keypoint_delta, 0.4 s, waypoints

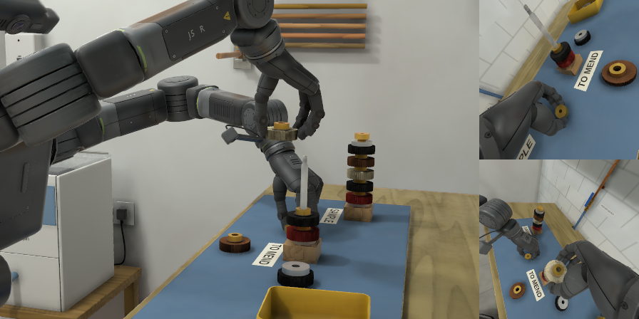R 68 129 1007, -12 96 25, 92 1 40, 47, tips 15 16 124, 21 78 125, 4 77 125, -12 71 121, -28 73 109. L 104 336 1157, 0 100 0, -62 0 79, 21, tips 14 -28 124, 23 -64 125, 6 -64 125, -10 -43 56, -22 -42 51. Camera 1233, 0 18 98, 100 -1 0

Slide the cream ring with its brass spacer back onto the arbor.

R540520516515500506489499494t502515498i500492499m500495499r500500500l500500500 L500501500510500488491500513t503485496i499511497m500504498r500500500l501501500
